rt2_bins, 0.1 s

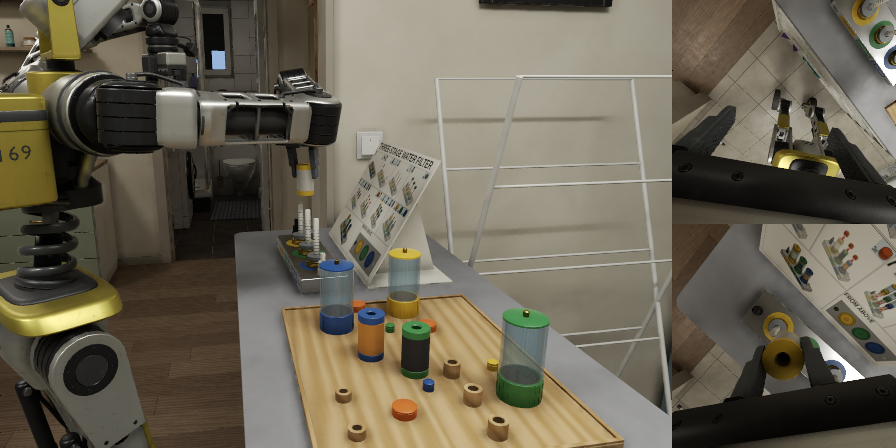R 550 -24 214, 23 10 -97, 39 -92 0, 40. L 320 180 361, 0 0 -100, 0 -100 0, 110. Base. Camera -294 -958 414, 69 68 -25, 70 -71 0

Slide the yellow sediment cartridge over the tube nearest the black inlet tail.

0 129 135 125 128 128 128 176 128 128 128 128 128 128 0 128 128 128
